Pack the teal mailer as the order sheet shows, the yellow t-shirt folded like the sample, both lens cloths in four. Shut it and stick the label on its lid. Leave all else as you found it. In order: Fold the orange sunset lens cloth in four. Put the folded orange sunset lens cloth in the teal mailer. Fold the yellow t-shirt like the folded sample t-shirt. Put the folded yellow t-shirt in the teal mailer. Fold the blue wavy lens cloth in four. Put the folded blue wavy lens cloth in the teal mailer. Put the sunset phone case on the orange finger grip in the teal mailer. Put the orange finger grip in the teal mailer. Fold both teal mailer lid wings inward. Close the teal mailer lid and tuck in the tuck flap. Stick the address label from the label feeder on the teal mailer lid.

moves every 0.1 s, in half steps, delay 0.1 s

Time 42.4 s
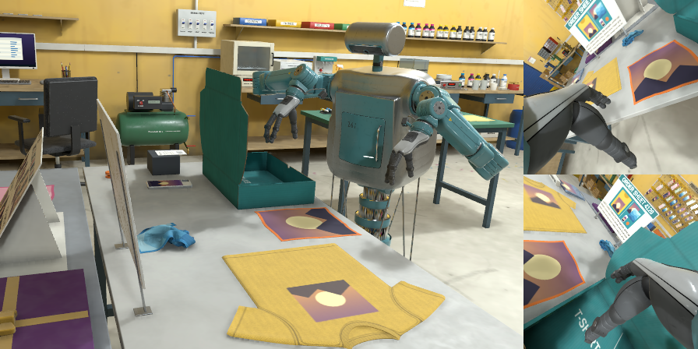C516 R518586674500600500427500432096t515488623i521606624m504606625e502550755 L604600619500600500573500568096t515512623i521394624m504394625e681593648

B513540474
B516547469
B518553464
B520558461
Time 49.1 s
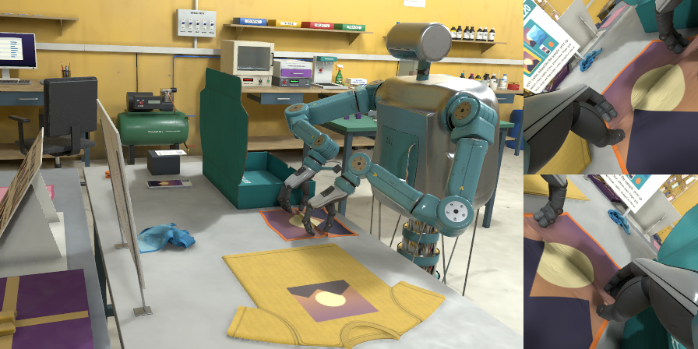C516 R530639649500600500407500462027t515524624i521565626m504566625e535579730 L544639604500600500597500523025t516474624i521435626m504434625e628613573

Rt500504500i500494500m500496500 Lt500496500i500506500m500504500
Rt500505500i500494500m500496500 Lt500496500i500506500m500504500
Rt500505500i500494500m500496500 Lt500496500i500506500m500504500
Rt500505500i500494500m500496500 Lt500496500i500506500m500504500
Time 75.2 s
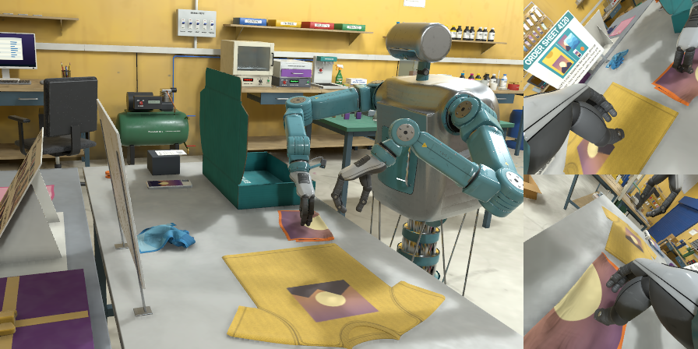C516 R535636620500600500510500400047t515516624i521577625m504577625e534570714 L557604557500600500600500508026t515474624i521432626m504433625e645587547

R500512500
R500508500
hold
hold
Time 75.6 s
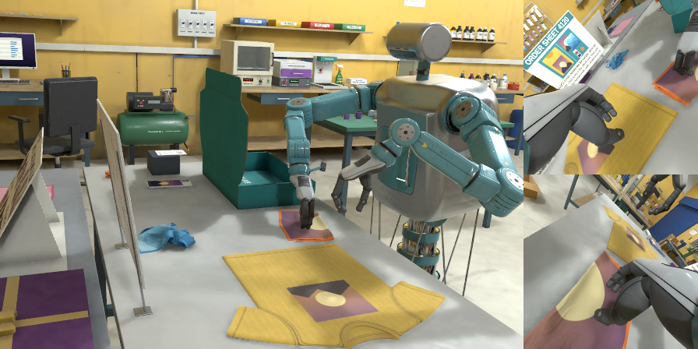C516 R536638620500600500510500400047t515516624i521577625m504577625e534571713 L557604557500600500600500508026t515474624i521432626m504433625e645587547

Rt500506500i500495500m500495500
hold
Ri500495500m500495500
Rt500505500i500495500m500495500
Rt500505500i500495500m500495500
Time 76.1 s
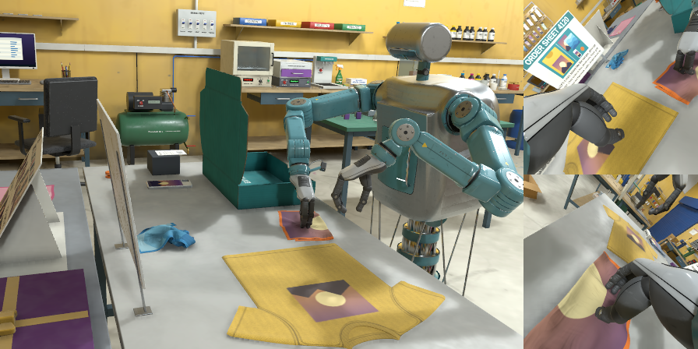C516 R536638620500600500510500400038t515520625i521572625m504572625e534571713 L557604557500600500600500508026t515474624i521432626m504433625e645587547

Rt500505500i500495500m500495500
Rt500505500i500495500m500495500
Rt500506500i500495500m500495500
Rt500506500i500495500m500495500
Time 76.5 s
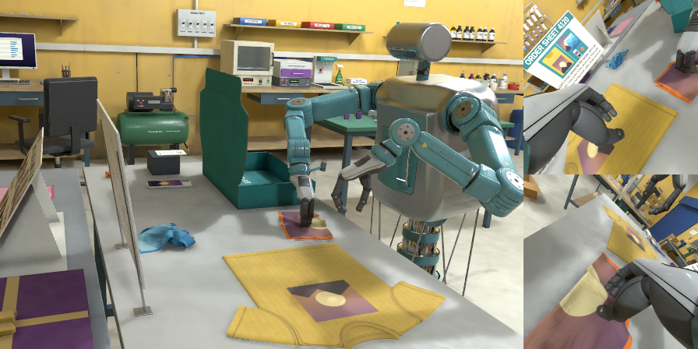C516 R536638620500600500510500400027t515524625i521566625m504566625e534571713 L557604557500600500600500508026t515474624i521432626m504433625e645587547

Rt500506500i500495500m500495500
Rt500507499i500495500m500495500
Rt501506499i500495500m500495500
Rt501506500i500495500m500495500
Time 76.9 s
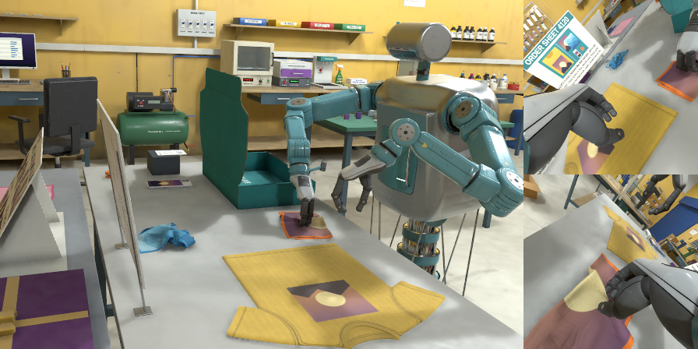C516 R536638620500600500510500400015t515530625i521560626m504560625e534571713 L557604557500600500600500508026t515474624i521432626m504433625e645587547

Ri500494500m500495500
Rt500505500i500494500m500495500
Rt500506500i500494500m500495500
Rt500507499i500494499m500494499
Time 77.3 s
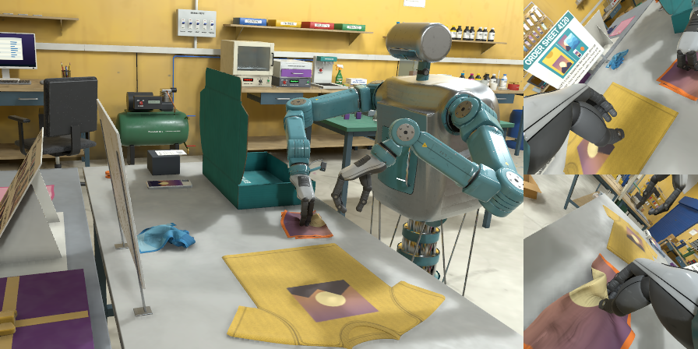C516 R536638620500600500510500400005t515534625i521554626m504554626e534571713 L557604557500600500600500508026t515474624i521432626m504433625e645587547

Rt500507499i500493498m500494499
Rt500503499m500494499
Rt500506498i500496499m500499499
Rt501511497i499494498m500498499
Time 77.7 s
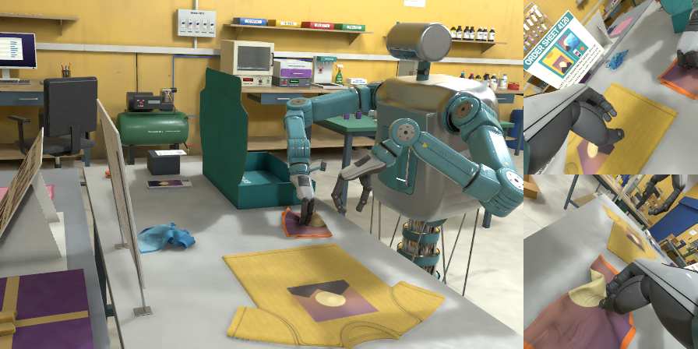C516 R536638620500600500510500400001t515534625i522551626m504550626e534571713 L557604557500600500600500508026t515474624i521432626m504433625e645587547

Rt501515496i499492497m501497498
Rt501516495i499491497
hold
Rm500496498
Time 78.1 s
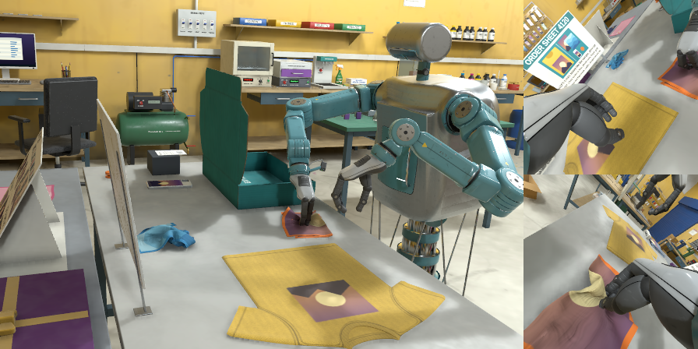C516 R536638620500600500510500400001t515535625i522551626m505551626e534571713 L557604557500600500600500508026t515474624i521432626m504433625e645587547

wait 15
R500500503
R500492503
R498484501
R500478500
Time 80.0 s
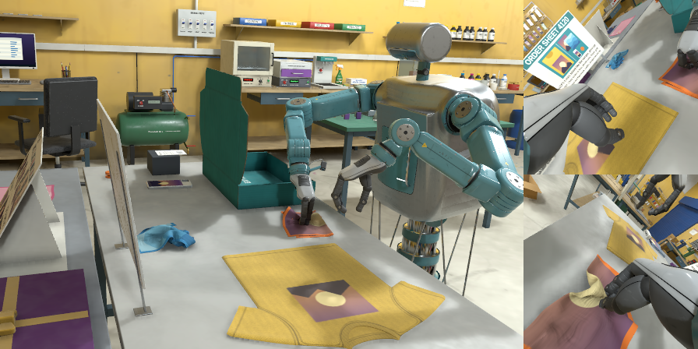C516 R536638620500600500510500400000t515536625i522550626m504552626e534571713 L557604557500600501600500508026t515474624i521432626m504433625e645587547

R500474500
R500470500e496478501
R500468500e496474501
R500466500
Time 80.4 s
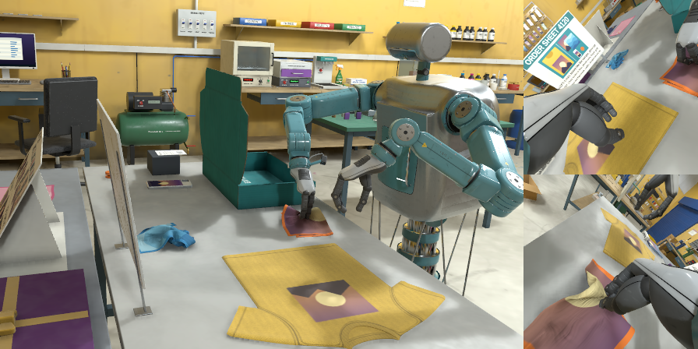C516 R535632620500600500510500400000t515536625i522550626m504552626e533567714 L557604557500600500600500508026t515474624i521432626m504433625e645587547

R500466500
R500464500
R500460500
R500454503
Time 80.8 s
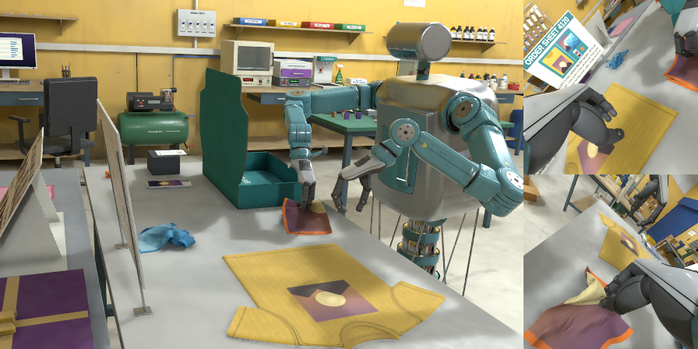C516 R536625620500600500510500400000t515536625i522550626m504552626e532563715 L557604557500600500600500508026t515474624i521432626m504433625e645587547

R500448506502502499500
R498442507502504499500
R498436507500504500500
R498432510500504500500e496458514
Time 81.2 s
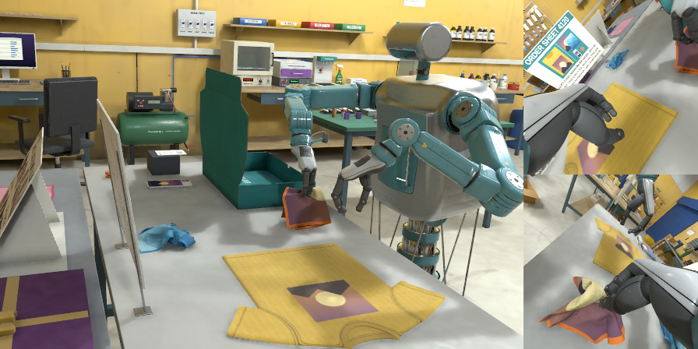C516 R535614621500600500508500400000t515536625i522550626m504552626e532558716 L557604557500600501600500508026t515474624i521432626m504433625e645587547

R498430513500506500500e497456515
R495432512500506500500e499462514
R496434511500504500500e500466513
R496438511500504500500e502466512
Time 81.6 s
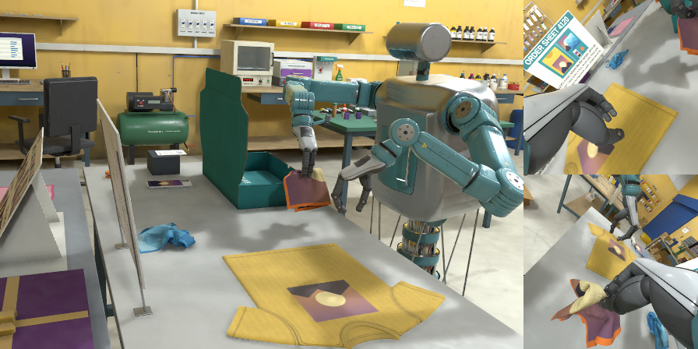C516 R535600624500600500505500400000t515536625i522550626m504552626e531549720 L557604557500600501600500508026t515474624i521432626m504433625e645587547

R498446510502504499500e503466510
R499452508502504499500e504470507
R498462507500504500500e502480506
R498472504
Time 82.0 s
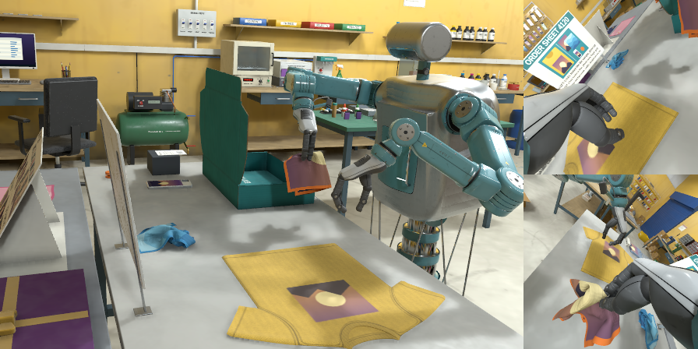C516 R534588626500600500502500400000t515536625i522550626m504552626e532542722 L557604557500600500600500508026t515474624i521432626m504433625e645587547

R500486503
hold
R500500500
hold
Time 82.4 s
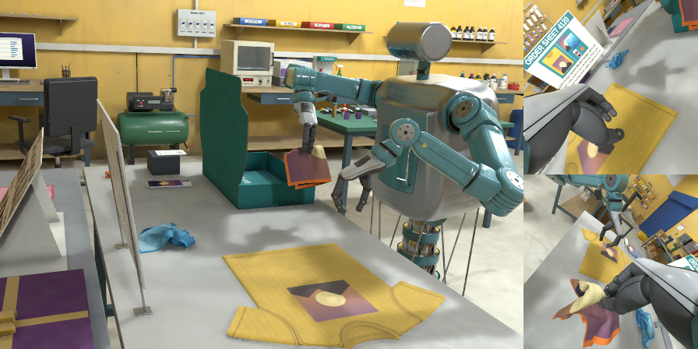C516 R534584626500600500501500400000t515536625i522550626m504552626e532541722 L557604557500600501600500508026t515474624i521432626m504433625e645587547

hold
hold
hold
hold
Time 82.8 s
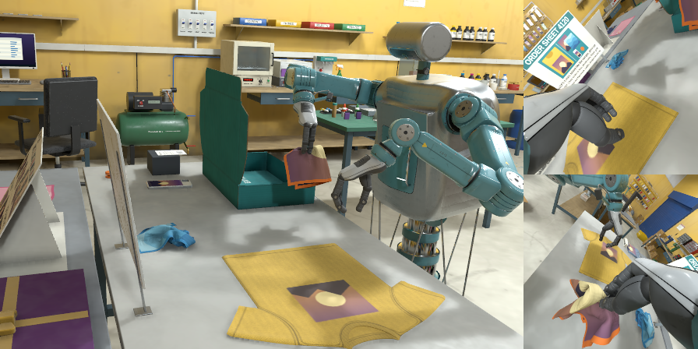C516 R534584626500600500501500400000t515536625i522550626m504552626e532541722 L557604557500600501600500508026t515474624i521432626m504433625e645587547

hold
R500500503500502500500
R496500514500504500500
R491498529500508500500
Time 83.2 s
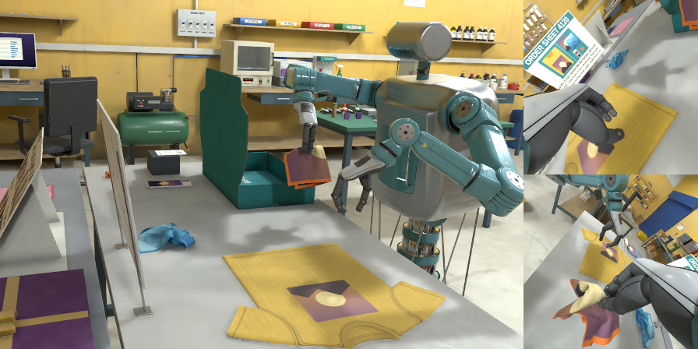C516 R534584627500600500500500400000t515536625i522550626m504552626e532541722 L557604557500600501600500508026t515474624i521432626m504433625e645587547

R487496540500512500500
R485496550500516500500
R481496558500518500500
R481496564500520500500
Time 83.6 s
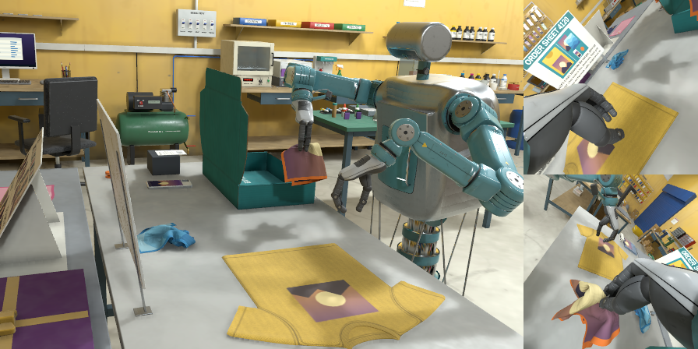C516 R532584634500600500492500400000t515536625i522550626m504552626e532540731 L557604557500600501600500508026t515474624i521432626m504433625e645587547

R479496571500522500500e510494568
R477496575502522499500e514494572
R477496578502524499500e518496574
R476496580502524499500e522496573
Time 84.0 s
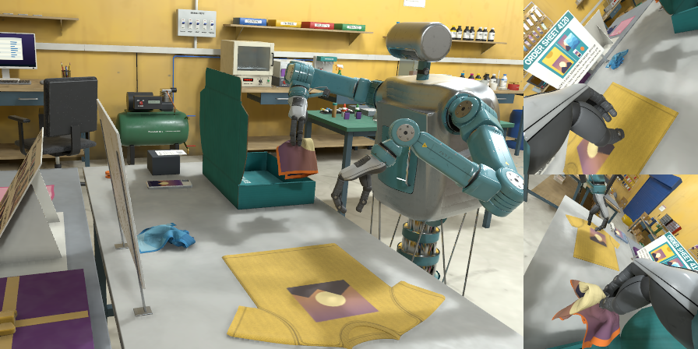C516 R528583649500600500477500403000t515536625i522550626m504552626e534539745 L557604557500600501600500508026t515474624i521432626m504433625e645587547

R475496582500524500500
R475496582500524500500
R475498582503526500500
R476498580503524500500
